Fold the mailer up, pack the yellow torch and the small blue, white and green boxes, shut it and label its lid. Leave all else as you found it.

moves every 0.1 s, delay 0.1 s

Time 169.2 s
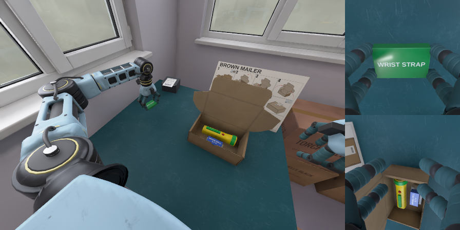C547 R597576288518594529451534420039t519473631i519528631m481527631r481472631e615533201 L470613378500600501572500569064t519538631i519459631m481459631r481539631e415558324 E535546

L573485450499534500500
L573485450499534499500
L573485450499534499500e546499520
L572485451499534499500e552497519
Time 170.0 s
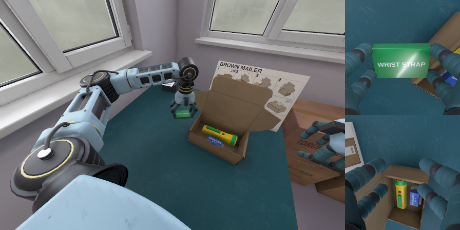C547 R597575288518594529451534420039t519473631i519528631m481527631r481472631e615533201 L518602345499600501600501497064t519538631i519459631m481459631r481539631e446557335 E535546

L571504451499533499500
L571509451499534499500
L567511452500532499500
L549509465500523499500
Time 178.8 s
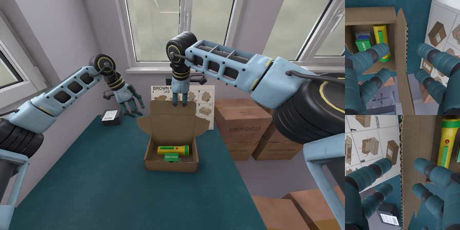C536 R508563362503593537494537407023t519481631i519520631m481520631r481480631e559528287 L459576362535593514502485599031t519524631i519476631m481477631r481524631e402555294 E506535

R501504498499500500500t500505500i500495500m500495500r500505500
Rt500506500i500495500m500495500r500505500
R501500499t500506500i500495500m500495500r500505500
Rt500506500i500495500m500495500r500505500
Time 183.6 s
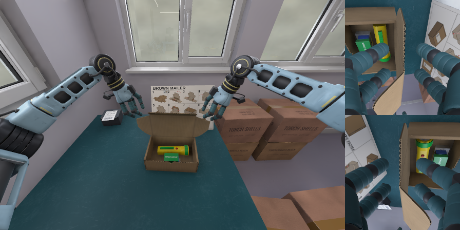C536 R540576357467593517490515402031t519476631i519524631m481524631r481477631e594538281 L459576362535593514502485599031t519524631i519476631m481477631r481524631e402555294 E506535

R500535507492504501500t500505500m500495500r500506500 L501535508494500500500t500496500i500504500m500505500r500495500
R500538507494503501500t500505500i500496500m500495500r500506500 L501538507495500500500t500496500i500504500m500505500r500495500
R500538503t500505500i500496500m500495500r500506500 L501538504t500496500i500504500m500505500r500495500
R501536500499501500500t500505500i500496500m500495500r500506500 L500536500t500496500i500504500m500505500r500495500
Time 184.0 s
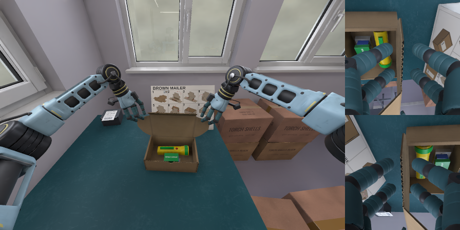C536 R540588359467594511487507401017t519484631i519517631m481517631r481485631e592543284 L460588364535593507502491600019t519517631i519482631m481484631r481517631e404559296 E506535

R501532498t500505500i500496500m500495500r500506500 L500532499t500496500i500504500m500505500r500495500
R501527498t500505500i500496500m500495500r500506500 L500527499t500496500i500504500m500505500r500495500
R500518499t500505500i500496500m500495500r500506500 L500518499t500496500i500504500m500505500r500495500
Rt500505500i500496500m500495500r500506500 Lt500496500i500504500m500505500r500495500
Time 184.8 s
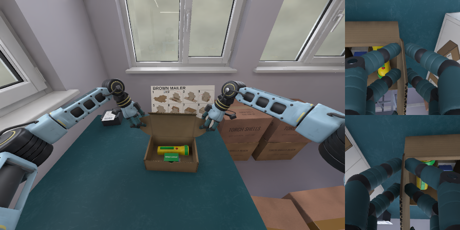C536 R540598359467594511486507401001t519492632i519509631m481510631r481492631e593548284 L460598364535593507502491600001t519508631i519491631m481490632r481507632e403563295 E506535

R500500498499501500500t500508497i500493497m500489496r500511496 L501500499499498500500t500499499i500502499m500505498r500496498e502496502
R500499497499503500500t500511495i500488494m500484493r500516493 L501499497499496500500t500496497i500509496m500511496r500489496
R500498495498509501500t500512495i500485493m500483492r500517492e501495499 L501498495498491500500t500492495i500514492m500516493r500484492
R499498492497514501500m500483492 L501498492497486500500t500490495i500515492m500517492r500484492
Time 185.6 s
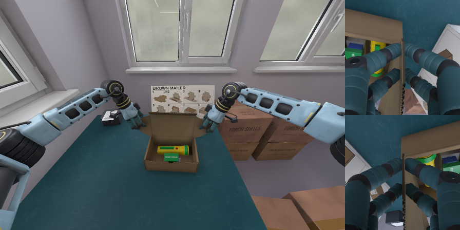C536 R539598355468594514458499409000t519495631i519508631m481509631r481495631e596545281 L460598360533594511472499596000t519507630i519493630m481491631r481505631e399562292 E506535

R490500483492537507500 L509500482490461494500
R488500483492539509500 L512500481491460492500
R486500485493540510500 L513500483492459490500
R484500486494540512500 L515500484493459489500
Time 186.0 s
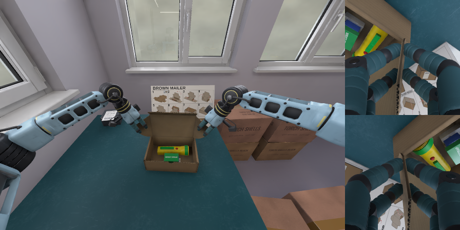C536 R536598351468593519429489431000t519495631i519509631m481509631r481495631e599543279 L462598356534593515439510579000t519507630i519493630m481492631r481506631e396562290 E506535

R483500488496539513500 L516500486494459488500
R482501490497539513500t500510495i500484491 L518500487495459487500
R482501492499538513500e501487494 L518500490497460486500
R482500493500536513500e497485496 L518500492498462486500
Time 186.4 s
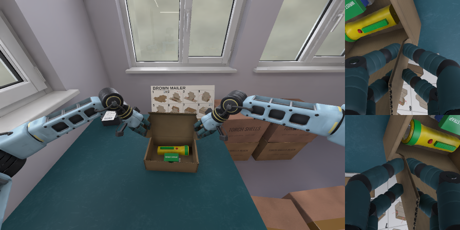C536 R531598348467590530408476468000t519496630i519510631m481509631r481495631e601540276 L467599352536590526413523543000t519506630i519492630m481492631r481506631e392563286 E506535

R484500495502533511500 L516500494500466488500
R486501496503528509500 L515501494502471490500t500493497i500515493m500517491
R490503494507519507500 L510503493506481492500
R491507489511509506500t500508496e509511497 L506505490511490493500
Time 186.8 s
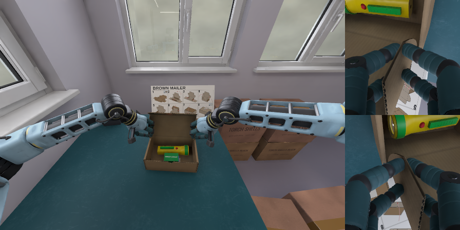C536 R526599347470585545406465503000t519496630i519510631m481509632r481495631e600534275 L472599350534584541406535507000t519506630i519492631m481491632r481505631e391564285 E506535

R490509485513500505500e523553499 L502507489514497495500
R497508487515498503500e530579496 L500507488515501496500
R503508491515498502500m500481490e527576492 L500508489515503496500
R506510492518497502500 L500510488517505497500
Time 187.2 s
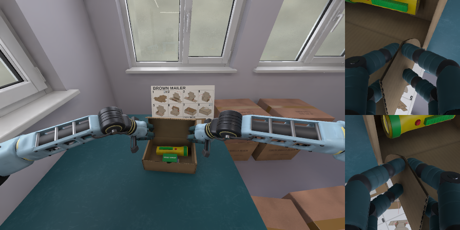C536 R524601344468576556408462499000t519496630i519511631m481509632r481495631e608552274 L472601348537575555408538510000t519506629i519491631m481492631r481507631e386566279 E506535

R505513490521495502500e519565477 L499514486520506497500i500517491
R504516488524493501500e517560473 L498516486522508497500
R504517488524493501500e515555470 L498517486523509497500
R504516489522492499500e512541471 L498516487521509499500
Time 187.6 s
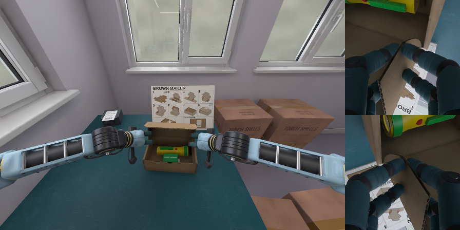C536 R525605341464563569408462487000t519496630i519510631m481510632r481495631e612566269 L472605345542562566410538522000t519506629i519491631m481492631r481506631e382568273 E506535

R504515491520492499500t500507497i500482491r500514493e510533472 L498515489519509500500
R503510493514494499500e507522479 L499511492513507500500
R502506496 L500506495508505500500
R501503498504498500500
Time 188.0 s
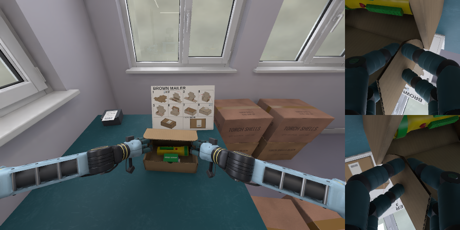C536 R526609339460550577409467473000t519496630i519510631m481510632r481495631e616577260 L471609342548549573413533536000t519506629i519491631m481492632r481506631e379569266 E506535

hold
L501500499t500495498i500516491m500518490
hold
hold
Rt500504499i500489495m500488495r500508497
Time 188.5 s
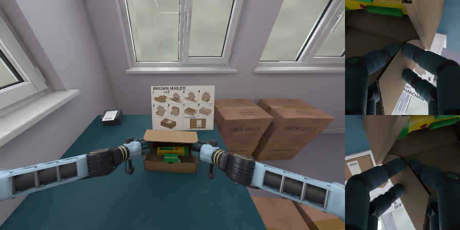C536 R527609339459548578409468472000t519496630i519511631m481510632r481495631e616579259 L471609342549548573413532537000t519506629i519491631m481492632r481506631e379570265 E506535

R501499499t500501499i500498499m500498499r500501499e500504498
Rt500498500i500502500m500502500r500498500e500506497
R501500497501498501500t500496500i500503500m500503500r500496500
R504502486504492505500t500491500i500507499m500507499r500490500e511507475
R509503473507485508500t500477500i500519499m500519498r500476499
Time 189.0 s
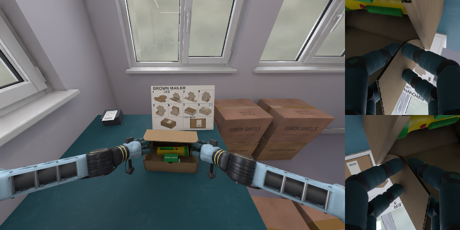C536 R527609338458548577410468471005t519492630i519513631m481513632r481492631e616580258 L471609342549548573413532537000t519506629i519491631m481491632r481506631e379570265 E506535

R518500464507479504500t500467500i500529500m500527499r500468500
R526494464504476495500t500469499i500521500m500521499r500475500
R533486473498478481500t500486500r500486500
R536479483494482470500t500498501r500495500 Lt500495499i500517491m500519489r500485493
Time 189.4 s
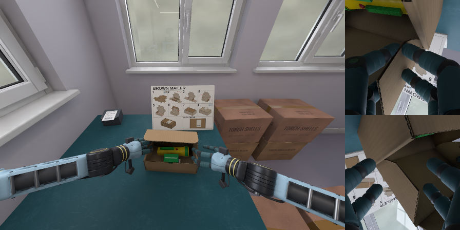C536 R531609328442543569419469451064t519458630i519538631m481537631r481463631e622576246 L471609342549548573413532538000t519506629i519491631m481491632r481506630e378570265 E506535

R537474489491483461500t500503501i500501500
R535470491489480453500
R530463495488475448500
R514451506490470448500t500501500e476469563
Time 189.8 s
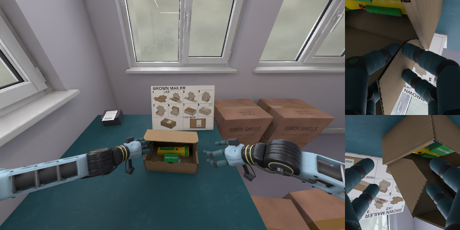C536 R545601325458575551425503434064t519459631i519540631m481540631r481460631e624562245 L471609342549548573413532538000t519506630i519491631m481491632r481506630e378570265 E506535

R496440518493465450500
R481432527495461453500
R470432529496461456500
R460442525497466463500
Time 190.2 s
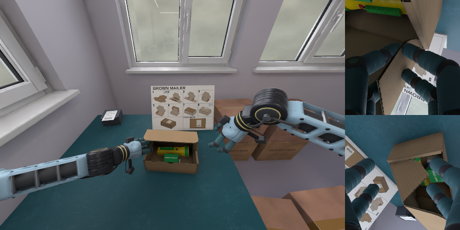C536 R543582332486593534465528411064t519460631i519540631m481540631r481460631e611550269 L471609342549548573413532538000t519506630i519491631m481491632r481506630e378570265 E506535

R450458519498474472500
R439477512499485483500 Lm500520488r500486494
R431492506500493491500
R426502503
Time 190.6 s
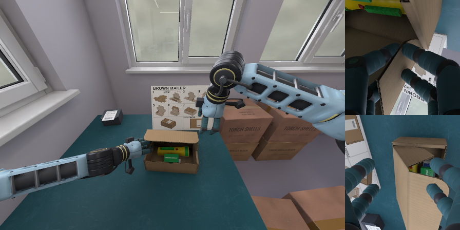C536 R529572337501595530492530405064t519460631i519540631m481540631r481460631e595541282 L471609342549548573413532538000t519506630i519491631m481491632r481505631e379570265 E506535

R425506501
R430509500
R441512498
R461518495503500501500
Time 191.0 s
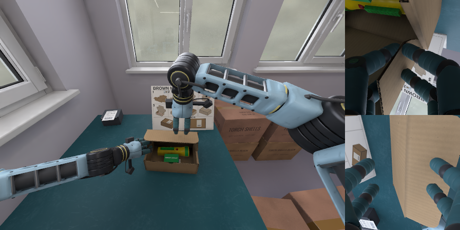C536 R503575338503595530494530405064t519460631i519540631m481540631r481460631e571538291 L471609342549548573413532538000t519506630i519491631m481490632r481505631e379570265 E506535

R480520493
R494515494
hold
R500503498
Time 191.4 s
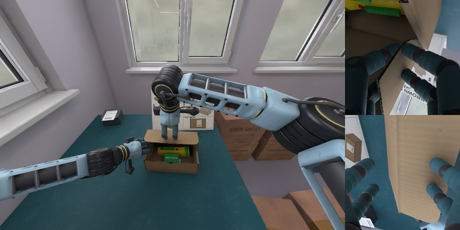C536 R498580336502595532494532406063t519460631i519540631m481540631r481460631e568540292 L471609342549548573413532538000t519506630i519491631m481490632r481505631e379570265 E506535

hold
hold
Ri500501500
hold
Lm500521488r500488494
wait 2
R501500498501500500500i500502500 Lt500497499i500511495m500514493r500492497
R502500497 Lt500499500i500503499m500503499r500498500
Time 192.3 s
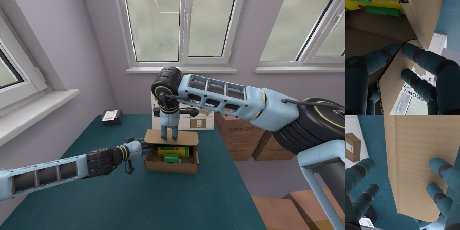C536 R498580336502595532494532406063t519460631i519539631m481540631r481460631e568540292 L471609342549548573413532538000t519506630i519491631m481490632r481505631e379570265 E506535

R503501496502501500500 Lt500502500i500498500m500498500r500502500
R503501496 Lt500504500i500497500m500497500r500504500
R503501496 Lt500507500i500494499m500494499r500509499e501508498
Lt500521501i500482500m500482499r500523500e501513496
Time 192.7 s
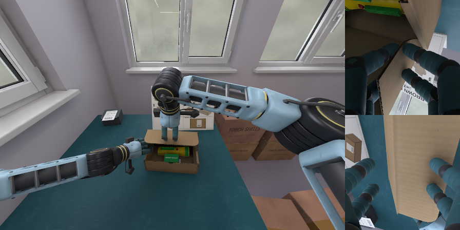C536 R499580335502594534493534406063t519460631i519539631m481540631r481460631e569540291 L471609342549548573413532538003t519508630i519489631m481488632r481507631e379570264 E506535

Lt500536499i500472500m500473499r500531500e502519494
Lt500534498i500477500e502520493
Ri500502500 Lt500514499e504524492
Lt500499501r500506500e505527491
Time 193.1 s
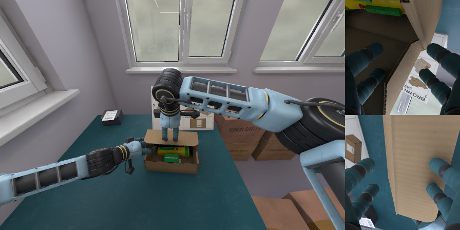C536 R499581335502594534493534406063t519460631i519540631m481540631r481460631e569540291 L472609342550548572413532538059t519541630i519466632m481465631r481534631e379575263 E506535

Lm500498500e507531489
Ri500503500 Le510535488
Le513540486
Lt500499500e517545483
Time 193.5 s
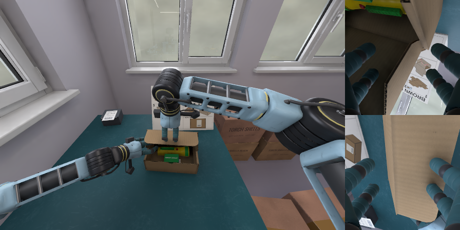C536 R499581335502594534493534406064t519460631i519540631m481540631r481460631e569540291 L472609342550548572413532538064t519541631i519461631m481460631r481540631e381583259 E506535

Le523549482
Le530553480
Le537555479
Ri500501500 L498501494501503498500e531543472
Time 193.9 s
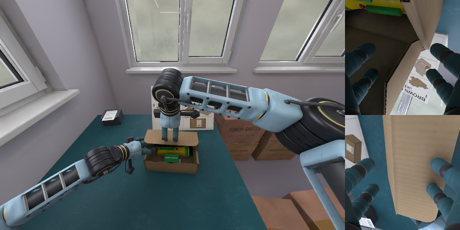C536 R499581335502594534493534406064t519460631i519541631m481540631r481460631e569540291 L472609342550548572414532538064t519540631i519460631m481460631r481540631e386598254 E506535

L491503482505511494500e502509459
L484505470505519489500
L477507466499522486500e454441465
R500500499 L474507472488520486500
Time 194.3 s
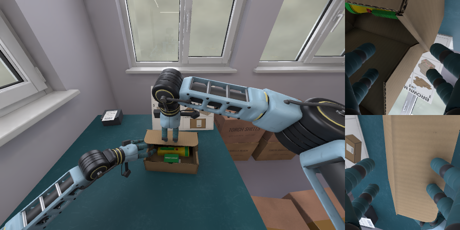C536 R499581335502594534493534406064t519460631i519541631m481540631r481460631e569540291 L469610337559543568419535547064t519540631i519460631m481460631r481540631e389604242 E506535

L472508484472516488500
L473508492460514491500
Ri500500499 L473509496452514493500
Ri500499500 L476509501451511497500e501489547
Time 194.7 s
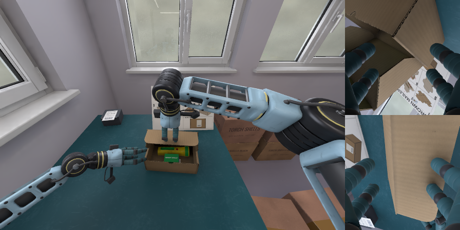C536 R499581335502594534493534406065t519460631i519541631m481540631r481460631e569540292 L461614330576547545435557551064t519540631i519460631m481460631r481540631e379587241 E506535

L485509511455507505500e513505557
R501501498501500500500e500497499 L496509521461503513500e526517565
R501506498503500499500 L508511529468500520500
R501512496506500499500 L514513530476499523500
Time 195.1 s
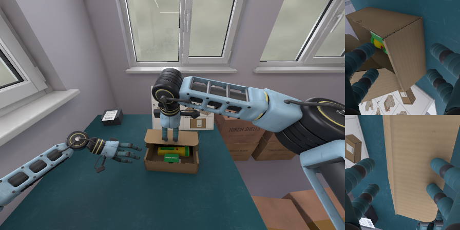C536 R499581335502594534493534406064t519460631i519540631m481540631r481460631e569540291 L455618332579561510439576523064t519540631i519460631m481460631r481540631e381587256 E506535

R501520494509500499500 L515516522485498518500
R501525492511500500500 L511516511
R500528490513500500500 L506512503
R500529491513500500500
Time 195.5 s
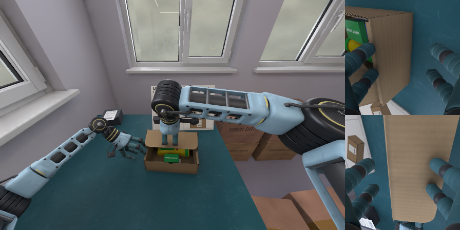C536 R499587334504590543493543410063t519460631i519540631m481539631r481460631e571541291 L459623339565576495424565506064t519540631i519460631m481460631r481540631e391591273 E506535

R500531494510500499500 L502505499
R501531498507500500500 Lm500502500
R502532502501500500500
R502530505496500500500 Li500503501m500503501
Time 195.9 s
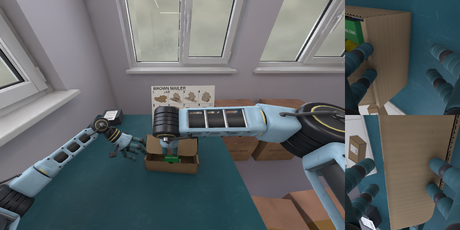C536 R499595333504585552493552415063t519460631i519539631m481540631r481460631e572543292 L459624340565576495424565506066t519540631i519458631m481458631r481540631e392592274 E506535

R502527507490500501500 Lm500504501
R502524509486499501500i500501501 Li500504501
R502521508484500502500m500500501 Lm500505500
R502519506486500502500 Li500505501
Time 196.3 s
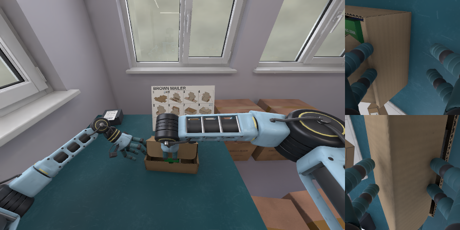C536 R499604334504589545493545411064t519460631i519541631m481540631r481460631e571548293 L459624340565576496425566506066t519540631i519458631m481458631r481540631e392592274 E506535

R501518501489500501500i500498500 L503504499500500502500m500505500
R501517497491500501500m500497500
R501515496487500501500t500505500i500495500m500494500r500507500 Li500505500m500505500
R501511498482500501500t500507500i500491500m500490500r500511500
